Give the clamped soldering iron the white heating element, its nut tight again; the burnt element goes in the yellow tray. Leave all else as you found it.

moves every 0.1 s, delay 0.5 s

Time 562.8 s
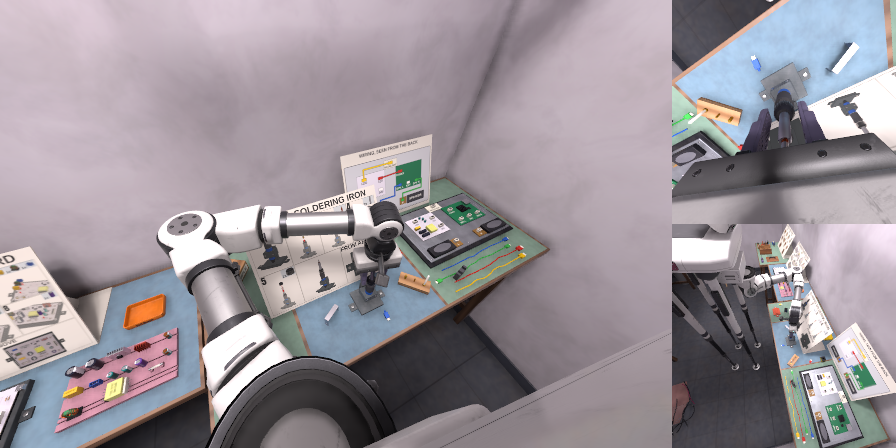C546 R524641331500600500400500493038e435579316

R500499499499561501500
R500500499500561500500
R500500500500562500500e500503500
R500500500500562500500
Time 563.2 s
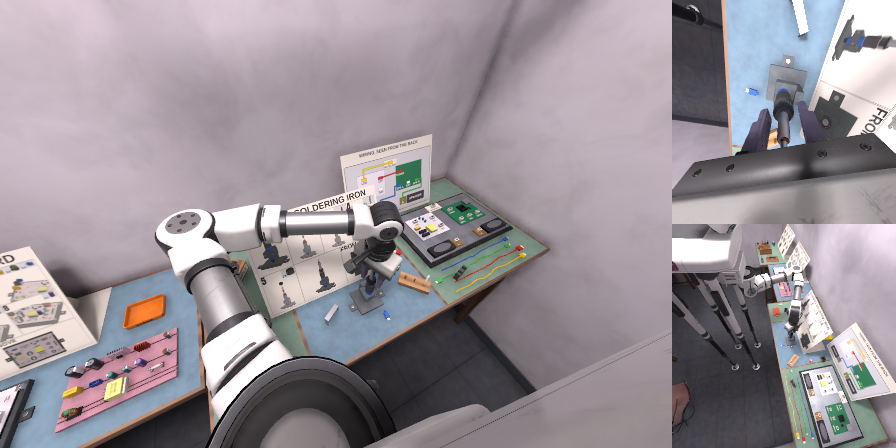C546 R524640331500600500432500573038e434577316

R501500500499562500500
R500501500499562500500
R500500500500562500500
R499500500500562500500
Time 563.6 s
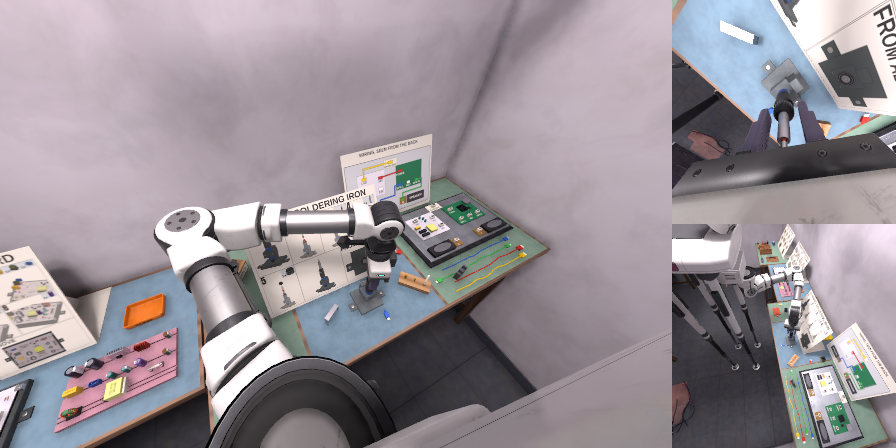C546 R524640331500600500512500599038e435576316

R499499500500562500500e499501499
R500500500500561500500
R500500500500561500500
R500500500500562501500
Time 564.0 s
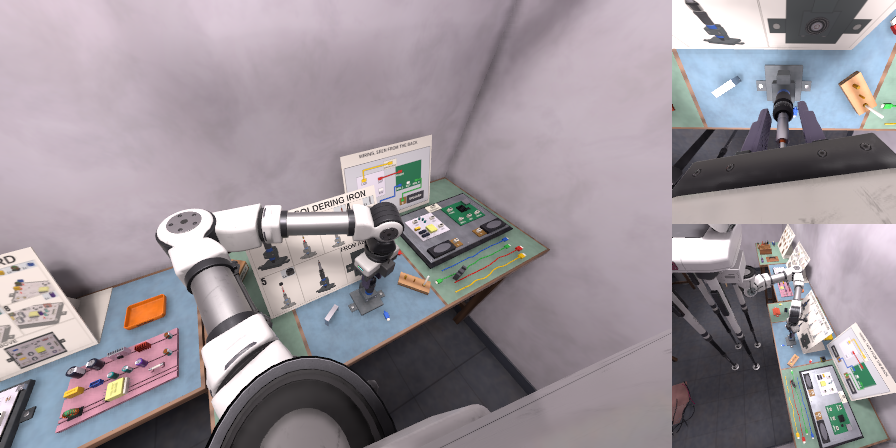C546 R524641331500600500584500554038e435577316

R500500500499560501500
R500500500499550500500e500502500
R500500501500535500462
R500500500500514500500
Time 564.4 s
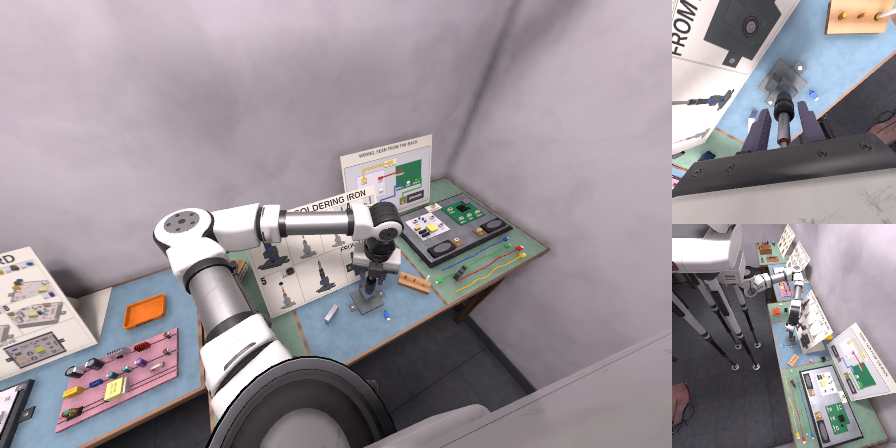C546 R524641331501600500595499470038e434577316

R500500500500493500500
R500500500500468500500
R500500500501449500500
R500500500501440500500e500502500
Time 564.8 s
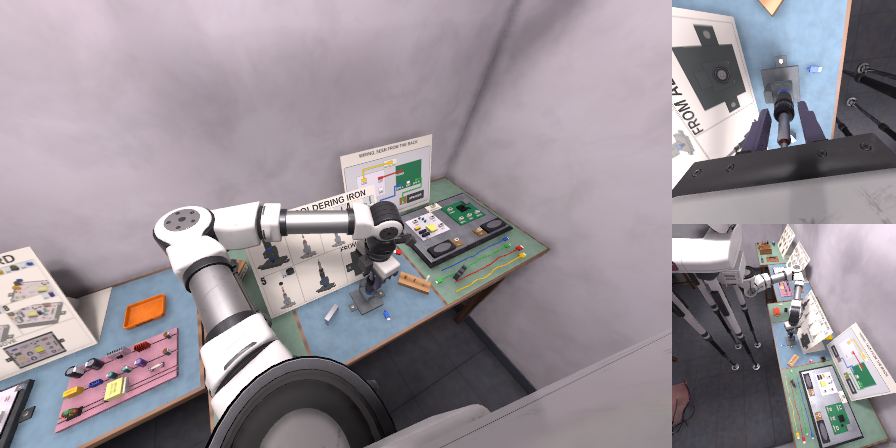C546 R523641331500600499547499412038e435576316

R500500500501438500500
R500500500500438500500
R501500500500438500500
R501500500500438500500e502501501
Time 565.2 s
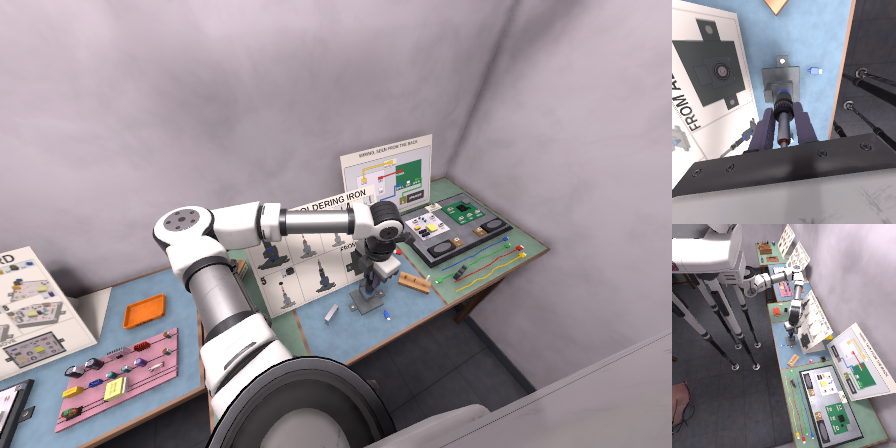C546 R524640331500600499565499424026e435576316

R501500500500438500500
R501500500501438500500e502502501
R501500500501438500500
R501500500500438500500
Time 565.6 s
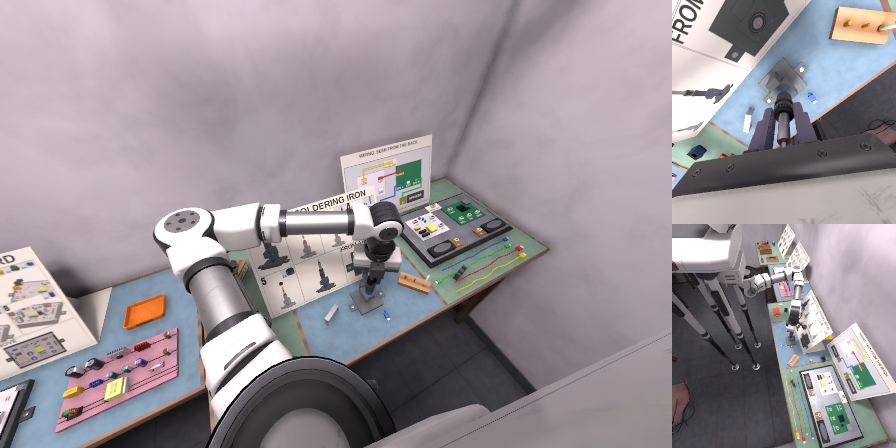C546 R524641331500600500600500501026e434577316

R501500500500439500500e501504501
R501500501501439500500
R501500501501438500500
R501500501501438500500
